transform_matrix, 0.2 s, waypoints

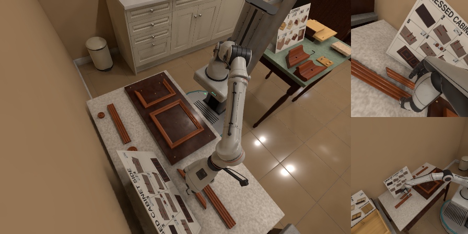R 696 461 52, -16 2 -99, 98 -13 -16, 47, tips 22 20 176, 21 113 178, 9 62 105, -14 57 94, -30 56 84. Base. Camera 907 449 873, -38 -35 -86, -76 64 7
matrix: 0.130 0.979 -0.158 0.696 0.991 -0.129 0.017 0.461 -0.003 -0.158 -0.987 0.052; gripper: 0.047; thumb: 0.022 0.020 0.176; index: 0.021 0.113 0.178; middle: 0.009 0.062 0.105; ring: -0.014 0.057 0.094; little: -0.030 0.056 0.084
base: 0.000 0.000 0.000

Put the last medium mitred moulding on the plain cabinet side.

matrix: 0.130 0.980 -0.151 0.698 0.991 -0.129 0.020 0.461 0.000 -0.152 -0.988 0.065; gripper: 0.039; thumb: 0.022 0.026 0.168; index: 0.022 0.104 0.163; ring: -0.014 0.058 0.094; little: -0.031 0.056 0.084
